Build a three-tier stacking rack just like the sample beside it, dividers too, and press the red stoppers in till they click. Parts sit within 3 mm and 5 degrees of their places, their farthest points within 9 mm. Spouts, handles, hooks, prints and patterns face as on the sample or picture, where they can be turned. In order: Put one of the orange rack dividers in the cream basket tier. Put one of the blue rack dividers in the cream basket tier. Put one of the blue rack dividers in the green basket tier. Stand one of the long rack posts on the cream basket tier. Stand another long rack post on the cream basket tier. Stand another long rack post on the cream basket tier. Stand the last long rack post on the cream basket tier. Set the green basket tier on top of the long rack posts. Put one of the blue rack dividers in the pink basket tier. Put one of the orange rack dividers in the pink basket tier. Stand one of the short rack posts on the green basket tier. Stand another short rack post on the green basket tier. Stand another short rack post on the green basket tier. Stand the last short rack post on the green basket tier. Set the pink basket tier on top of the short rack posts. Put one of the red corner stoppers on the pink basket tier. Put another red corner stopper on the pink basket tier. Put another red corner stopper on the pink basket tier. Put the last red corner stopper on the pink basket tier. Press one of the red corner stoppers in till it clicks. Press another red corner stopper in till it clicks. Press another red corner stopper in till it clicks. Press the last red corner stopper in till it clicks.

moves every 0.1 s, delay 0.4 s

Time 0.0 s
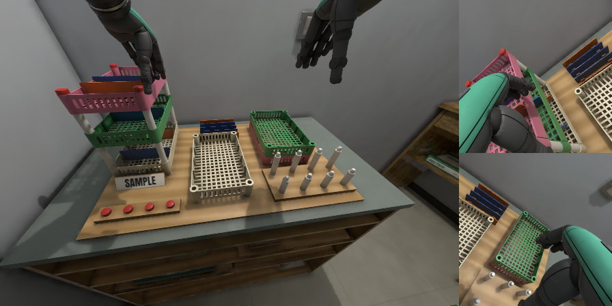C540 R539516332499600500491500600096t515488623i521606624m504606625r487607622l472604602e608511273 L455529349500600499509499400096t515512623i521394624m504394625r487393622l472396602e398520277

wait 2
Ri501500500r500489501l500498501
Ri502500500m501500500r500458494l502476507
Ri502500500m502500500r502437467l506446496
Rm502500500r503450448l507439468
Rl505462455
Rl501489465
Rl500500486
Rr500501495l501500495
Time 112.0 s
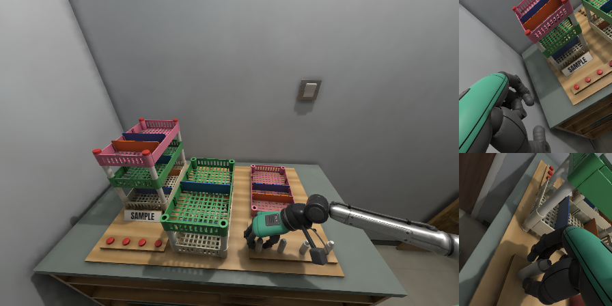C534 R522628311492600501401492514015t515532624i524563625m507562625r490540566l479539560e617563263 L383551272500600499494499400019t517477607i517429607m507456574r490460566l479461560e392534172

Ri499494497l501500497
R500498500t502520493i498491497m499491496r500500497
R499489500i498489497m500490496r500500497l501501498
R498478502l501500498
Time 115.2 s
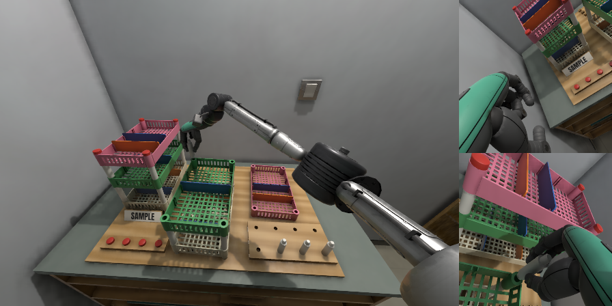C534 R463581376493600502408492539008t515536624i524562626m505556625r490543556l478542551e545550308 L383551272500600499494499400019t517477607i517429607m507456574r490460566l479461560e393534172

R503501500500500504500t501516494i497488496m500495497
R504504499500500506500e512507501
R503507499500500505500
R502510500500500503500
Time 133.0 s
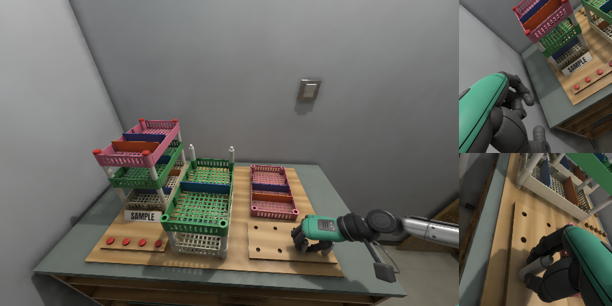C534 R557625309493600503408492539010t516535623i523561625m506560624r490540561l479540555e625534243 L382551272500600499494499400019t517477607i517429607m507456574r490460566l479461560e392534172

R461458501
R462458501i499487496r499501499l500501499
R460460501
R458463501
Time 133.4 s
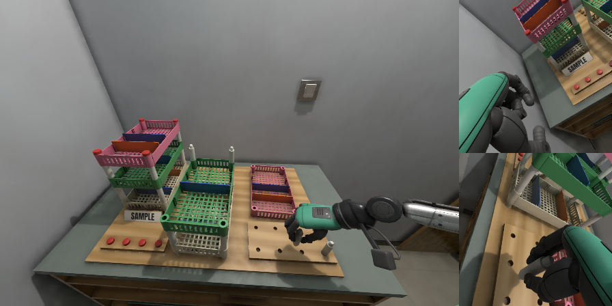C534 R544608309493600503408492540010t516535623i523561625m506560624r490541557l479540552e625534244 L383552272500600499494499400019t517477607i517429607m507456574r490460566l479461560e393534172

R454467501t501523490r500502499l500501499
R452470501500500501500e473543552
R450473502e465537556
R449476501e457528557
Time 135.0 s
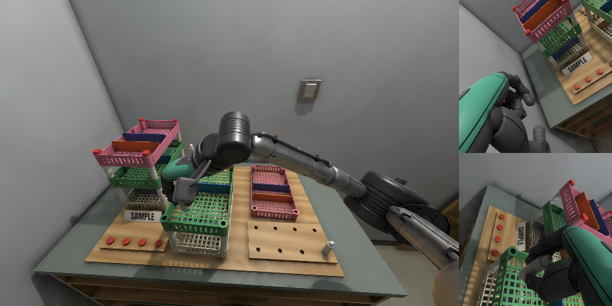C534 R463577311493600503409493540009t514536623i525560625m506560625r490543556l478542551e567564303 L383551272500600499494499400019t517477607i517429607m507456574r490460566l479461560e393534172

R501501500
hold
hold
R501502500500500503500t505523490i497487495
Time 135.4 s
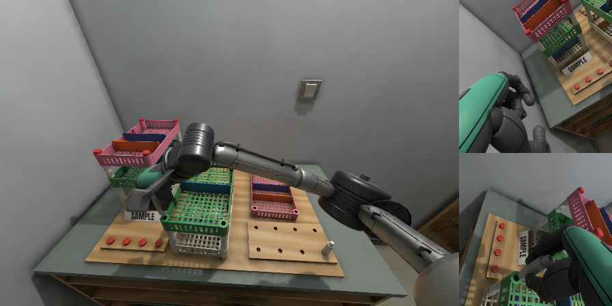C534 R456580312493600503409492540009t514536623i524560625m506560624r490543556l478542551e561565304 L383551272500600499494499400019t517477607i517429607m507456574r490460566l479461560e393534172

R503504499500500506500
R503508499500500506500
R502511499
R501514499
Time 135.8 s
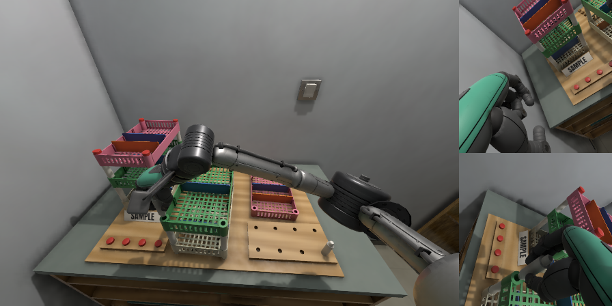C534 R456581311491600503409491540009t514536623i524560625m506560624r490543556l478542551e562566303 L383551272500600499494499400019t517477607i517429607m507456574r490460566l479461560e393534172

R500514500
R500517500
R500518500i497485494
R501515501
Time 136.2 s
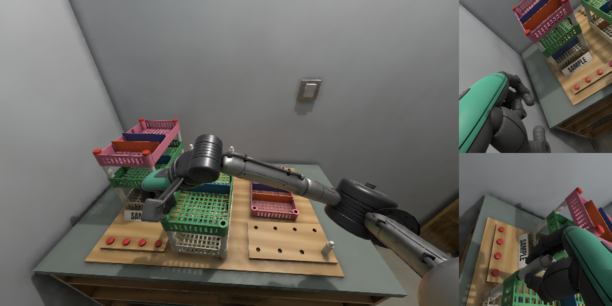C534 R456584311485599503409485540009t515536623i524560625m506560624r490543556l478542551e566570301 L382551272500600499494499400019t517477607i517429607m507456574r490460566l479461560e392534172

R501513500t503522491i497487496
hold
hold
R499506500t501510497i498493498m500494498
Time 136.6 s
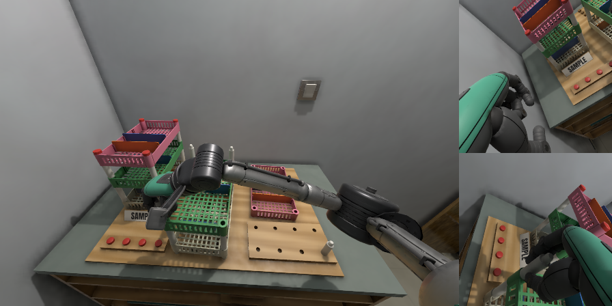C534 R456587312484599504410484540008t515538622i525561625m505560624r490543556l478542551e566571301 L382551272500600499494499400019t517477607i517429607m507456574r490460566l479461560e392534172

R499500500t500499500i500499500m500499500
R499499500t500499500i500500499m500501500
Rt500499500i500501500m500502500
Rt500499500i500502500m500502500
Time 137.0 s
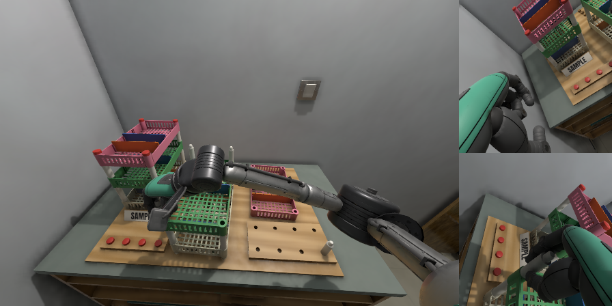C534 R457587312485599504410484540008t515538622i525563626m505561625r490543556l478542551e566571301 L382551272500600499494499400019t517477607i517429607m507456574r490460566l479461560e392534172

Rt500499500i500502500m500502500
Rt500499500m500502500
Rt501498500i500502500m500503500
R500498500t500493501i500504500m501506500r500499502l500499501
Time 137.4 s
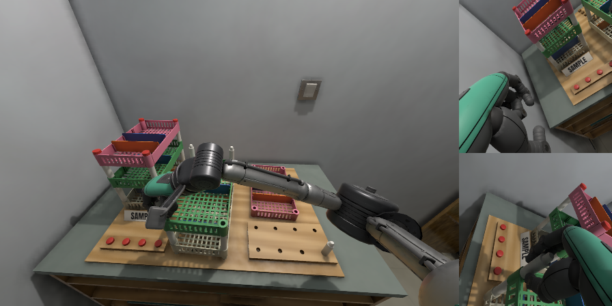C534 R457587311486599503409486540013t515535623i525564626m505563625r490543556l478542551e566571300 L383551272500600499494499400019t517477607i517429607m507456574r490460566l479461560e392534172

R500495500t500494501i499502500m501503500r500497503l501497503
R500486500t500494501i499501500r500499505l501498506
R501476500r500499503l500499503
R504463500t500497501r500501505l500500502
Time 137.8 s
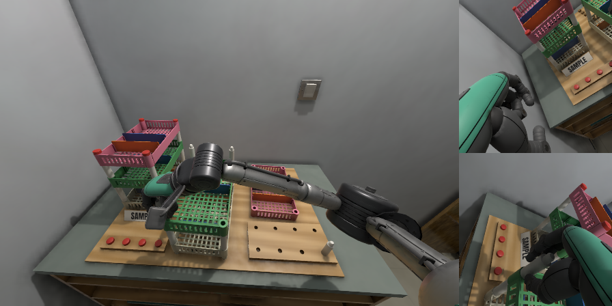C534 R457587311486599503409486540017t515533623i525566626m505565625r490543556l478542551e566571301 L383551272500600499494499400019t517477607i517429607m507456574r490460566l479461560e392534172

R510455500r500499505l500500502e499477509
R525462499500500499500m500501500e515480505
R541476499r500500502
R553494500r500500501l500500502
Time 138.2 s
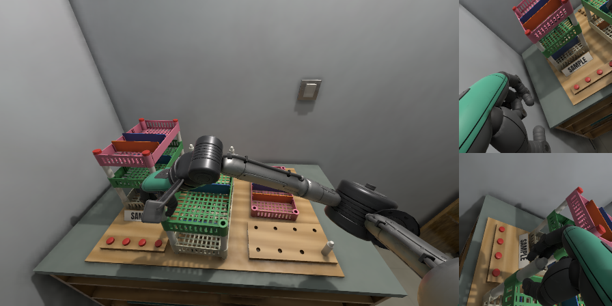C534 R457578311486599503409486540027t515526624i524568626m506568625r490541561l478540555e565567303 L383551272500600499494499400019t517477607i517429607m507456574r490460566l479461560e392534172

R556504499500500499500
R557511499
R556512499l501500501
R556512499499499498500
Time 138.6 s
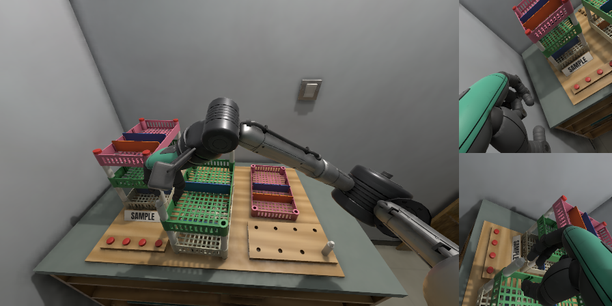C534 R471566311486599503409486540028t515525625i524568626m506569625r490541566l478540558e576562302 L383551272500600499494499400019t517477607i517429607m507456574r490460566l479461560e393534172

R555512499
R556511499
R556512499
R556511499500500498500
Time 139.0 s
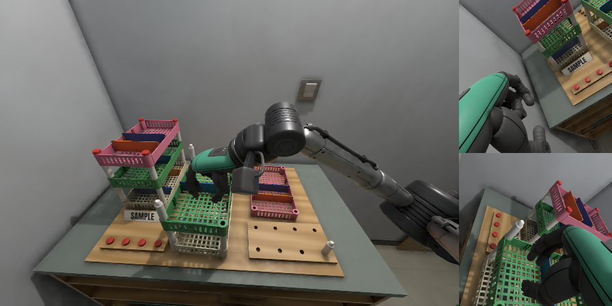C534 R494571310487599503409487540028t515525625i524568626m506569625r490540566l479540559e598563288 L382551272500600499494499400019t517477607i517429607m507456574r490460566l479461560e392534172

R555512499
R554514498
R553517499499500499500e515425438
R552521500e502437450
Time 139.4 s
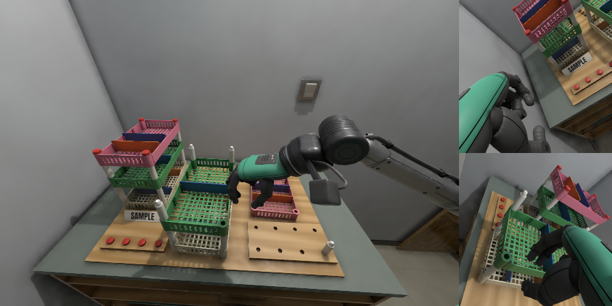C534 R514575310488599503409488539028t515525625i524568626m506569625r490540566l479540559e618555266 L382551272500600499494499400019t517477607i517429607m507456574r490460566l479461560e392534172

R550526501500501499500
R547532500
R544536500
R542538499500499498500
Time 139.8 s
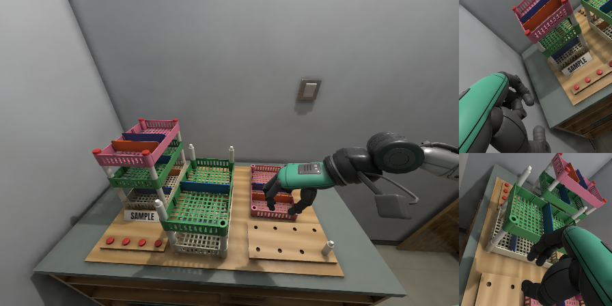C534 R536581309489599503409489539028t515525625i524568626m506569625r490540566l479540559e625528241 L382551272500600499494499400019t517477607i517429607m507456574r490460566l479461560e392534172

R541539499
R541539499
R539537499
R532530499500500499500
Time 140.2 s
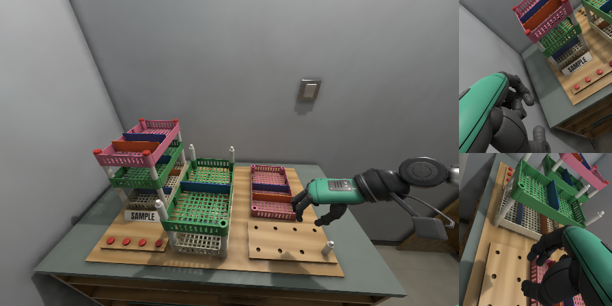C534 R554594309490599503409489540028t515525625i524568626m506569625r490540566l479540559e624521233 L383551272500600499494499400019t517477607i517429607m507456574r490460566l479461560e392534172

R523521499
R512511500
hold
R500500500500500499500
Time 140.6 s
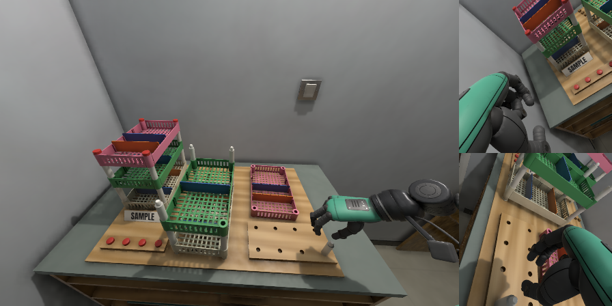C534 R570610308491600503409490539028t515525625i524568626m506569625r490540566l479540559e624524232 L382551272500600499494499400019t517477607i517429607m507456574r490460566l479461560e392534172

hold
hold
R499508500
R499517499
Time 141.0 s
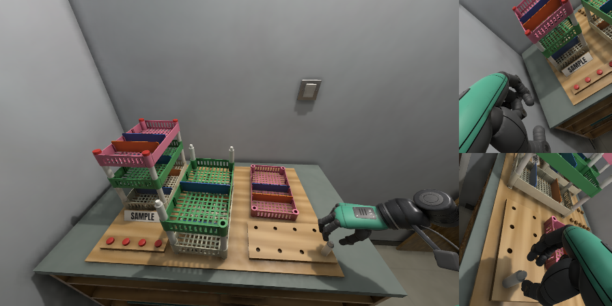C534 R575614308492600503408491539028t515525625i524568626m506569625r490540566l479540559e624524232 L382551272500600499494499400019t517477607i517429607m507456574r490460566l479461560e392534172

R499525499
R500527500500500499500
R500526500
R500521500
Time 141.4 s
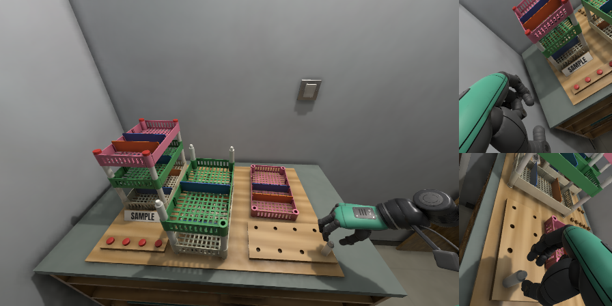C534 R575616308492600503408492539028t515525625i524568626m506569625r490540566l479540559e625526234 L383551272500600499494499400019t517477607i517429607m507456574r490460566l479461560e392534172

R500512500
R500504500500500500500
hold
Rt500504500i500496500m500498501
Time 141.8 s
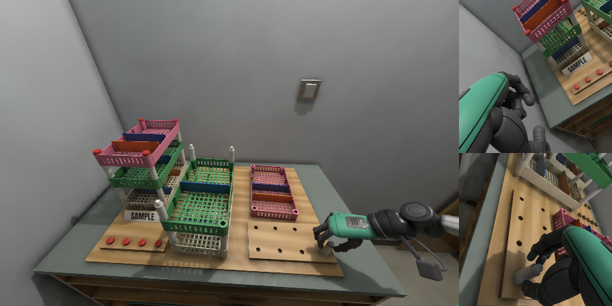C534 R575626308493600503408492539028t515525625i524568626m506569625r490540566l479540559e625530238 L383551272500600499494499400019t517477607i517429607m507456574r490460566l479461560e392534172

Rt500509500i500494500m500493501
Rt500506500i500494500m500489500
Rt500505500i500494500m500494500
Rt500501499i499498499m500499499
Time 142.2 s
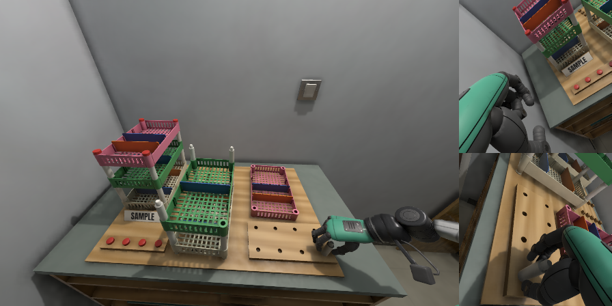C534 R575628308493600503408492539027t515526625i524567626m506568625r490540566l479540559e626531238 L383551272500600499494499400019t517477607i517429607m507456574r490460566l479461560e392534172

Rt501511497i499495498m500497498r500500499l500500499
Rt502519493i498492497m500493496r500500497l500500497
Rt502520493i498491497m500491496
R500498500i498490497r500500497l501500497
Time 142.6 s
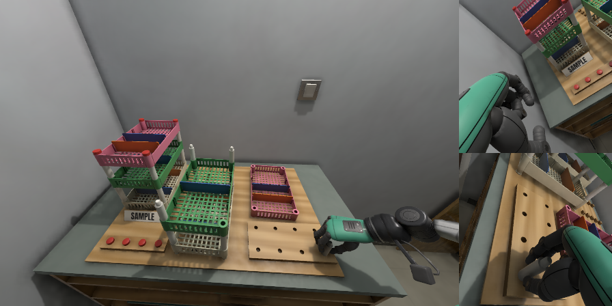C534 R575628308493600503408492539014t515532625i524561625m506561625r490540566l479540559e626531238 L383551272500600499494499400019t517477607i517429607m507456574r490460566l479461560e392534172

R499490500m499491496r500500497l501501498
R496479500500499500500t502519493l501501498
R485469500500496500500i499489496r500500497l500500498
R472463500500493500500t502520492m500491496l500500498
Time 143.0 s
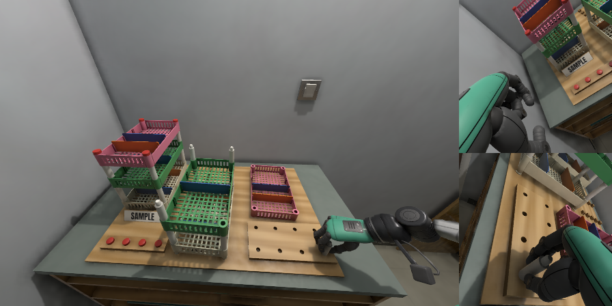C534 R575628308493600503408492539011t515535624i523561625m506560625r490540563l479540556e625531238 L382551272500600499494499400019t517477607i517429607m507456574r490460566l479461560e392534172

R464460500500492500500i498489496r500501497l500500498
R462460500499491500500t502521492l500501498
R460461499499491501500i497488496m500491496r500501498
R458464500500491501500l500501499
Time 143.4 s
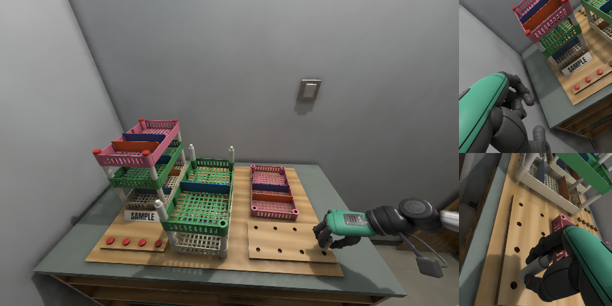C534 R569617308493600503406492535009t515535624i525560625m506559624r490540560l479540554e625527236 L382551272500600499494499400019t517477607i517429607m507456574r490460566l479461560e392534172

R455468500500491501500t502522491r499501499l500501499
R453472500500491500500t503523491i497487495m500490496
R450476499500491500500
R448480500500491501500r500501499
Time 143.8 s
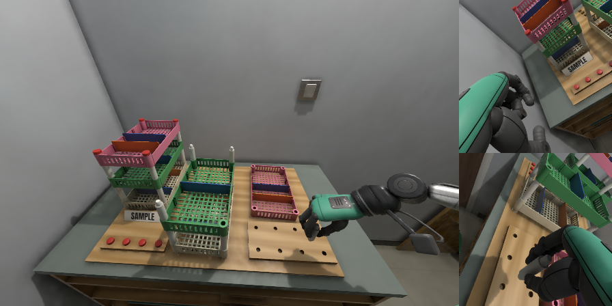C534 R551600308492600502403492521009t515535624i524560625m506559624r490541557l478541552e625529239 L383551272500600499494499400019t517477607i517429607m507456574r490460566l479461560e392534172

R447482500500491501500
R448482500500491501500
R448482500500491501500
R447482499500491501500
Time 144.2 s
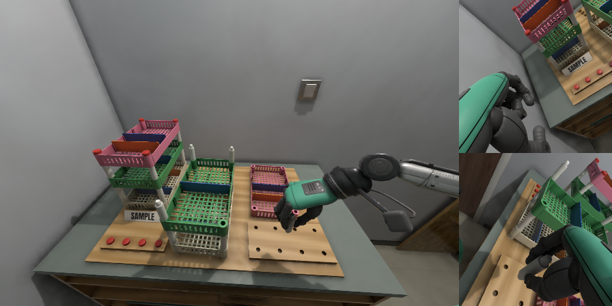C534 R530590308492600500401492509009t515535624i524560625m506559625r490542556l478542551e624543253 L383551272500600499494499400019t517477607i517429607m507456574r490460566l479461560e392534172

R447483499500492500500
R450484499500492500500
R462491500500494500500e466505532
R476498499500496501500t503524490i497486495m499489495
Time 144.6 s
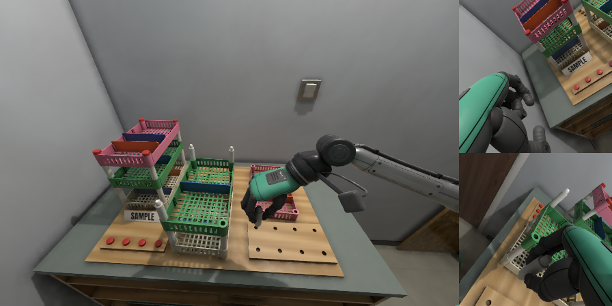C534 R512584308492600499400492498009t515535624i524560625m506559625r490543556l478542551e612559275 L383551272500600499494499400019t517477607i517429607m507456574r490460566l479461560e392534172

R489501499t503525490
R497501499
hold
hold
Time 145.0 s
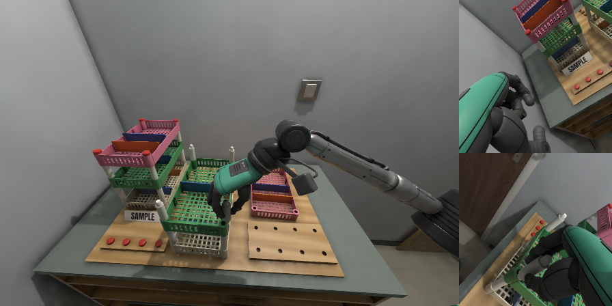C534 R495581308492600498401492489009t515535624i524560625m506559625r490543556l478542551e598562289 L383552272500600499494499400019t517477607i517429607m507456574r490460566l479461560e393534172

hold
R502501501498500502500
R503503502497500505500
R503507501497500505500
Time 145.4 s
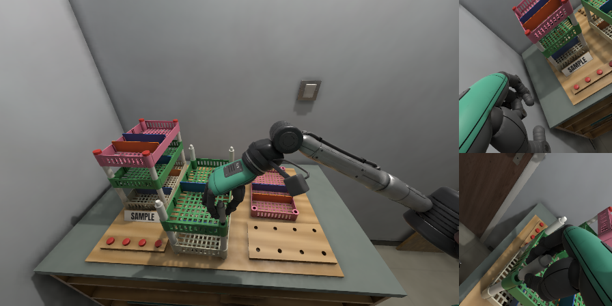C534 R495581308491600498401491489009t515536624i523561626m506559625r490543556l478542551e597563289 L382552272500600499494499400019t517477607i517429607m507456574r490460566l479461560e392534172

R502511501
R501513500
R500514500
R500517500
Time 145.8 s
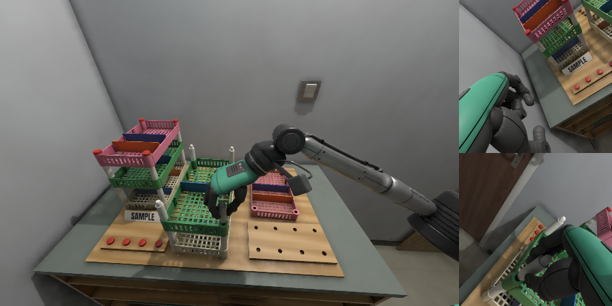C534 R495583308486599495402486489009t515536624i523561626m506559625r490543556l478542551e599564287 L382552272500600499494499400019t517477607i517429607m507456574r490460566l479461560e392534172

R501518500
R501514500
R500513500
hold
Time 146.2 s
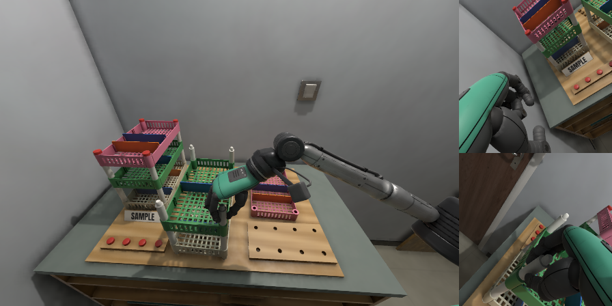C534 R495586308486599495402485489009t515536624i524561626m506559625r490543556l478542551e600566286 L383552272500600499494499400019t517477607i517429607m507456574r490460566l479461560e393534172

R500511500
hold
R500507500t501512496i499492498m500495498
R500500500t500499500i500499500m500499500
R500497500499499499500i500501500m500501500
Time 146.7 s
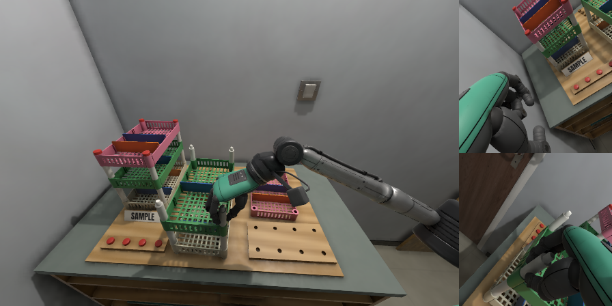C534 R495587309485599495402485489008t515537623i524562626m505558624r490543556l478542551e600567285 L382552272500600499494499400019t517477607i517429607m507456574r490460566l479461560e392534172

Rt500498500i499501500m500502500
Rt500499500i499502500m500502500
Rt500498500i499502500m500503500
Rt500498500i500503499m500503500
Rm500503500
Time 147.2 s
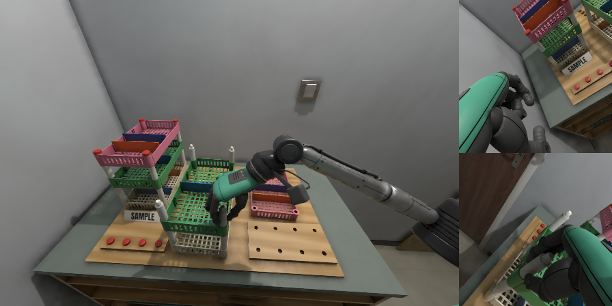C534 R495587308486599494402486488013t515534624i524564626m505560624r490543556l478542551e600566285 L383552272500600499494499400019t517477607i517429607m507456574r490460566l479461560e393534172

Ri500501500
Rt500498500i500499500r500499502l500499502
R500498500t500493500i500503500m501505500r500499504
R500497500t500493501i500503500r500497505l501498505
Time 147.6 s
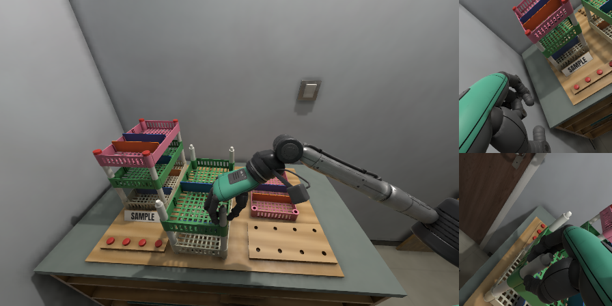C534 R495587308486599494402486488018t515532624i523567625m505563625r490543556l478542551e599566285 L383552272500600499494499400019t517477607i517429607m507456574r490460566l479461560e392534172

R500491500t500499501i500498500m501500501r500499506l500499503
R500483500500501500500l501498504
R501470501501502501500r500501503l501498503
R504458503503502502500t500501500r500500502l501499503
R513463510504503503500r500500502
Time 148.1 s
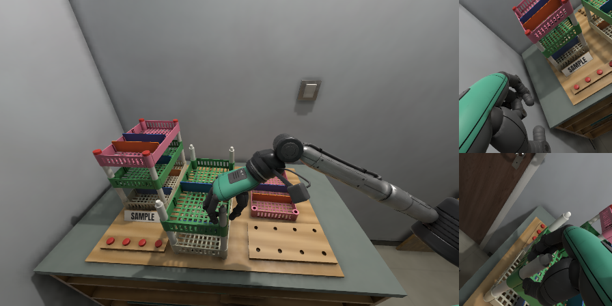C534 R495586308486599494402486488028t515526624i524569626m506568625r490540561l478540555e599566286 L383552272500600499494499400019t517477607i517429607m507456574r490460566l479461560e392534172

R526484520505505503500
R536507528506505504500l500500501
R539522530506505504500e529497468
R538528530506504503500
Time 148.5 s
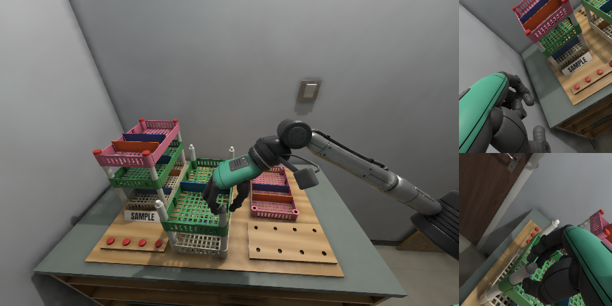C534 R496573309484599497402484490022t515528625i524565626m506565626r490540565l479538558e600561287 L383552272500600499494499400019t517477607i517429607m507456574r490460566l479461560e393534172

R537530529506504503500
R536530529506505503500
R536531529505505503500
R536530529505505503500
